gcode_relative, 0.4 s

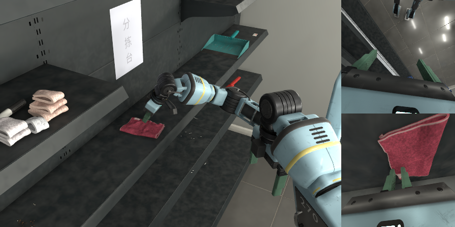R 509 -640 1147, 36 -28 -89, 64 77 1, 16. L 326 -21 1347, 0 0 -100, 0 100 0, 110. Camera 735 515 1949, -23 -80 -55, -96 27 1

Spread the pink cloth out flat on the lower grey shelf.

T1 G91 G1 X0.1 Y1.1 Z-10.1
